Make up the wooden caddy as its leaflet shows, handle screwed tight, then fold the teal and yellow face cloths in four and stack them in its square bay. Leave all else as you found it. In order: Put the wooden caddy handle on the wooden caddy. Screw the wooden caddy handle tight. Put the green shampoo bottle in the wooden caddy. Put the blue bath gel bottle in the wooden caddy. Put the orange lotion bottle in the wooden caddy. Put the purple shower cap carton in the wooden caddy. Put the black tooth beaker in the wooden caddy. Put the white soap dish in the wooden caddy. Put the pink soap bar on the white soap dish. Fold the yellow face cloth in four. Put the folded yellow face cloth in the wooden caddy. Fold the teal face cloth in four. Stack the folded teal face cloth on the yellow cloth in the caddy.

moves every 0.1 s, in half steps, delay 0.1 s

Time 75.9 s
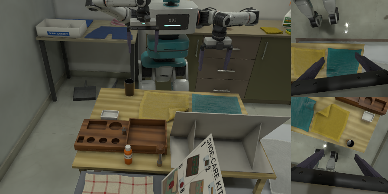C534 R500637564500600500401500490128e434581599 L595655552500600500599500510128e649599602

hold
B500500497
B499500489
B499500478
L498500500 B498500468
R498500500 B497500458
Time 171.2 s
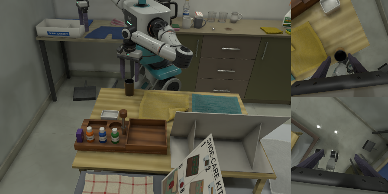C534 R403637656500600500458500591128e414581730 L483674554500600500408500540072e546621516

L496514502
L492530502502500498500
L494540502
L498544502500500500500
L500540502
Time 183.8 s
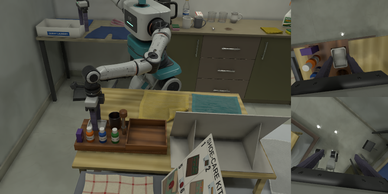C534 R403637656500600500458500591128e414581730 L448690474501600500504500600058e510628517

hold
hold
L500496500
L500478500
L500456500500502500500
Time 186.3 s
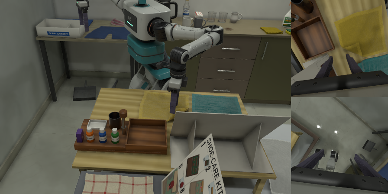C534 R403637656500600500458500591128e414581730 L541672485499600500528500596056e586604543

L604504494500506498500e526496538
L602504492500506500500e522498534
L602504488500508500500e518504528
L602502486500508498500
L602502486500506498500
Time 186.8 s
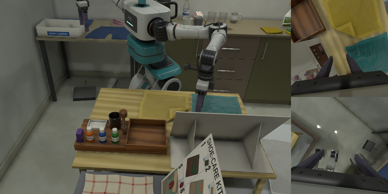C534 R403637656500600500458500591128e414581730 L572673482499600500535500594056e594604554

L602504486500506498500
L602504486500506498500
L600504484500508498500
L600508484498508500500e496520486
L596518484498508500500
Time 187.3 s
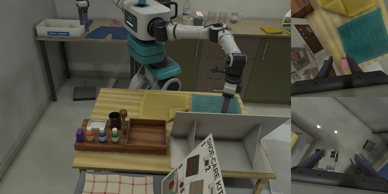C534 R403637656500600500458500591128e414581730 L601674479499600500541500591056e594607553

L576542488500506498500
L552562490500506496500
L528560492498506496500
L510544496498504498500
L502522500
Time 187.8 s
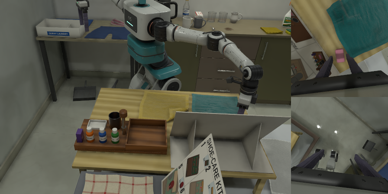C534 R403637656500600500458500591128e414581730 L614688477499600500546500589056e592614549

hold
L500500500
L500500500
L500502500
L504510500
L506520498
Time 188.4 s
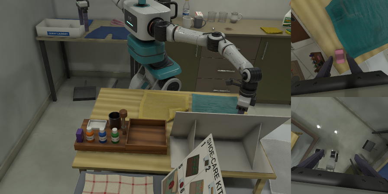C534 R403637656500600500458500591128e414581730 L614689477500600500546500589056e592614549

L504524498
L500522498
L500514500
hold
hold
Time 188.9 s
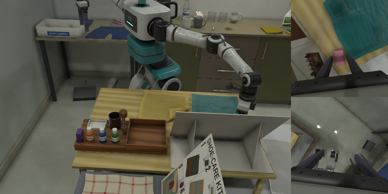C534 R403637656500600500458500591128e414581730 L614694477500600500546500589056e591617548

L500498500500498500480
hold
L500500500
hold
L500498500
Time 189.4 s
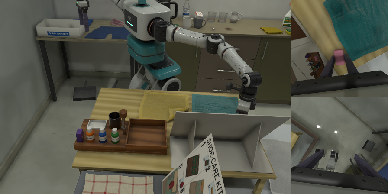C534 R403637656500600500458500591128e414581730 L614694477500600500545500589040e591617548

L500480500
L500454500
L496428502500498500500
L490412502502494500500e498462506
L472410504502494500500e502464512
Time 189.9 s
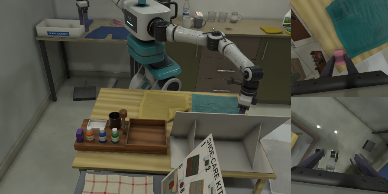C534 R403637656500600500458500591128e414581730 L614682477500600500544500590040e592610549

L448420508500494500500e508460522
L426442512500494500500e510466526
L408466514500492502500
L400484514500492502500
L398492514502494502500
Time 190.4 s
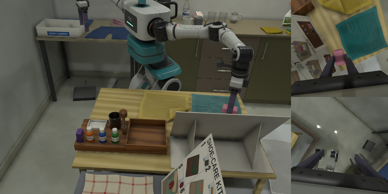C534 R403637656500600500458500591128e414581730 L598666479501600500539500592040e594603554

L398494514502494502500
L398496514500494502500e496498492
L396496514500494502500e494502488
L396496514500494502500
L398494512502494502500
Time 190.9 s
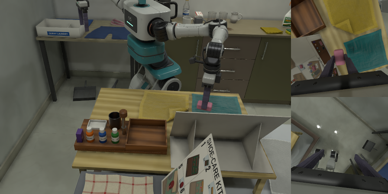C534 R403637656500600500458500591128e414581730 L566664483501600500532500595040e592600553

L398494508502494502500
L398496506500494500500
L398494506500494500500e470508458
L398494504500494502500e464514452
L398494500500494502500e458518448
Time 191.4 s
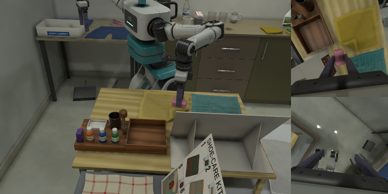C534 R403637656500600500458500591128e414581730 L538662485501600500527500596040e584601541

L398494498500494502500
L398494494500494500500
L398496492500494500500
L398496492498494502500
L398494490498494502500
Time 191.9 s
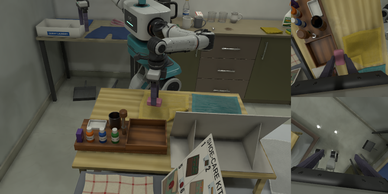C534 R403637656500600500458500591128e414581730 L509661483501600500521499598040e567609525

L398494488500494500500
L398496486500494500500
L398494484498494500500
L398494484498494500500e388526480
L398496484498494500500e398502490
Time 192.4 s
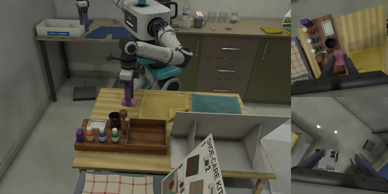C534 R403637656500600500458500591128e414581730 L481659479500600501515499599040e536623514

L398498484498494502500e400482494
L398506484498494502500e408474502
L408528484498494502500e420484508
L422552484498494502500
L448574488498494502500
